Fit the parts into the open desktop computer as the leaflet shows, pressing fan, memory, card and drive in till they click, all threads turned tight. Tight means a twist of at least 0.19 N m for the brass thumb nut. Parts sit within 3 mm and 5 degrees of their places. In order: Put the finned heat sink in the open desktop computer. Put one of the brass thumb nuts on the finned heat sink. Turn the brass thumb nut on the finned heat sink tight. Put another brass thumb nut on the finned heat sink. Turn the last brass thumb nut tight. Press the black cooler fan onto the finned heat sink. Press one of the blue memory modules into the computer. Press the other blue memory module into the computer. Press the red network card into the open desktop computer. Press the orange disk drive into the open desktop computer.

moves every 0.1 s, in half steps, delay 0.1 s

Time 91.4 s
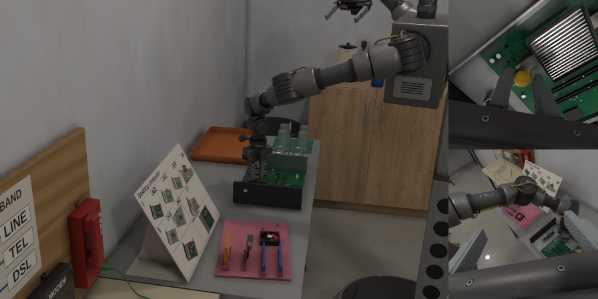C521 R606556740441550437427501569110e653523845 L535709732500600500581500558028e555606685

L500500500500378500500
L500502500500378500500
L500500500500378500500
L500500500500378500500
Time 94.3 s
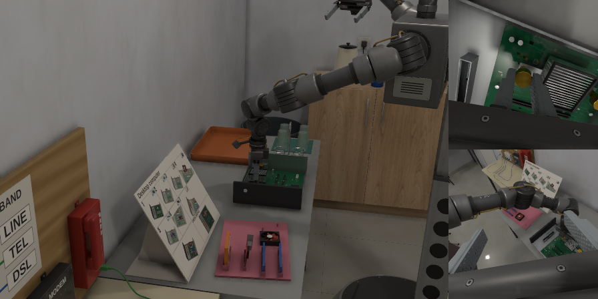C521 R606556740441550437427501569110e653523845 L534709732499600500520500598022e557612683

L504500500498626500500
L504500500500626500500
L504500498500628500500
L502500500500624500500
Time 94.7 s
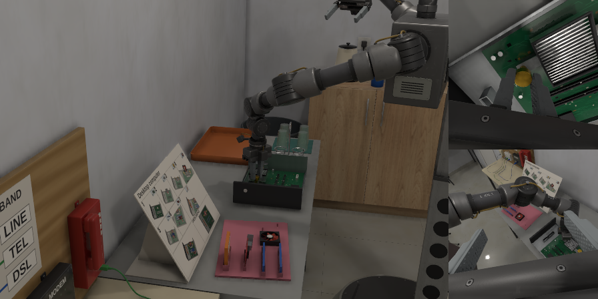C521 R606556740441550437427501569110e653523845 L535709732499600500587501549023e555606685

L502500500500614500500
L502500500500598500500
L502500500500572500500
L504500500498548500500
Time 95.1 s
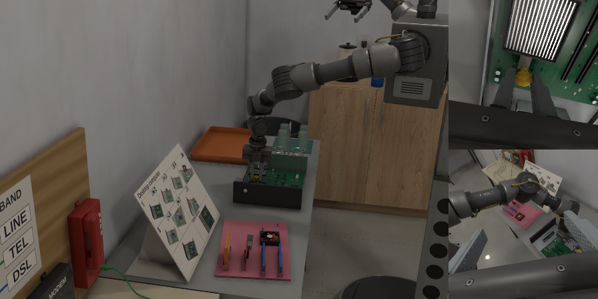C521 R606556740441550437427501569110e653523845 L534709732500600500597501475023e554601687

L504500500498526500500
hold
hold
L500500500500500500500
